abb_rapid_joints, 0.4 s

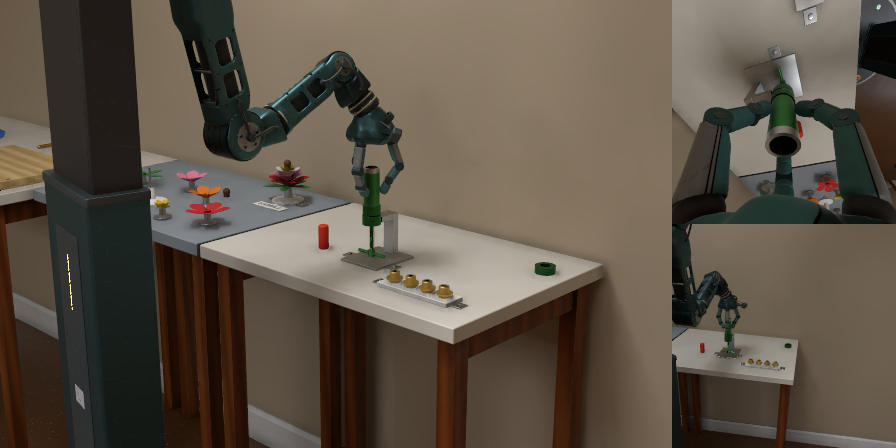R joints -11 6 111 -26 -87 -142, 451 23 157, -1 0 -100, -84 54 1, 31, tips 0 -25 152, 20 12 152, -20 12 153. Torso joints 801. Base. Camera -654 -1651 663, 50 82 -28, 85 -52 -1
MoveAbsJ [-11.2,6.0,111.1,-26.4,-86.8,-142.3], vmax, fine, tool0;
g_MoveTo 31.3;
Set_thumb [0.0,-25.0,152.4];
Set_index [20.5,11.8,152.4];
Set_middle [-20.1,11.6,152.7];
Set_torso [801.1];
Set_base [0.0,0.0,0.0];

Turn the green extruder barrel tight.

MoveAbsJ [-8.0,3.8,114.0,-15.7,-80.6,-158.2], vmax, fine, tool0;
g_MoveTo 11.6;
Set_thumb [0.0,-12.6,147.8];
Set_index [5.0,2.8,144.9];
Set_middle [-4.0,2.5,144.9];
Set_base [0.1,0.0,0.0];
